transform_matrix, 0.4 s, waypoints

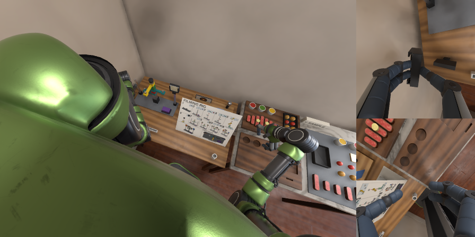R 525 -218 320, 5 -6 -100, -58 -81 2, 46, tips 0 -32 129, 12 31 131, -12 31 131. L 304 671 241, -9 58 -81, -2 -82 -58, 12, tips 0 15 144, 12 -14 146, -12 -14 146. Base. Camera 83 38 1029, 35 25 -90, 58 -81 0
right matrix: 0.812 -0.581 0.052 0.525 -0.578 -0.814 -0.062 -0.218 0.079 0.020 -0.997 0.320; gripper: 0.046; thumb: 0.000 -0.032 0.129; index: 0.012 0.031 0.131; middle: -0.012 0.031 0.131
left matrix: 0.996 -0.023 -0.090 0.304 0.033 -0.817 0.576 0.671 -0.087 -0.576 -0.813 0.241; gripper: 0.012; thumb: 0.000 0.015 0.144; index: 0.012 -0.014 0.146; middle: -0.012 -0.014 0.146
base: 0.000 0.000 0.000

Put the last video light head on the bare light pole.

right matrix: 0.813 -0.581 0.052 0.525 -0.578 -0.814 -0.061 -0.218 0.078 0.020 -0.997 0.320; thumb: 0.000 -0.033 0.129; index: 0.012 0.031 0.130; middle: -0.012 0.030 0.130
left matrix: 0.877 0.430 -0.216 0.348 0.474 -0.694 0.541 0.684 0.083 -0.577 -0.813 0.269; gripper: 0.000; thumb: 0.000 -0.007 0.133; index: 0.012 0.007 0.136; middle: -0.012 0.005 0.137
